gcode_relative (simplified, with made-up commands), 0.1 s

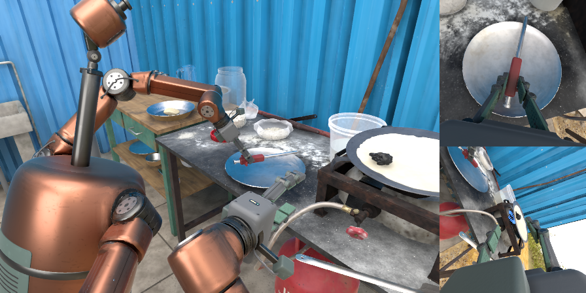R 246 -629 1052, 98 -12 -14, 13 -12 98, 69. L 646 -317 872, 40 -36 -85, -67 -74 0, 25. Camera -231 -783 1403, 74 51 -44, 55 -84 -4

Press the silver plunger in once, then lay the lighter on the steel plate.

T2 G91 G1 X-2.0 Y-0.3 Z-6.7 A0.0 B0.0 C0.0 S0.6
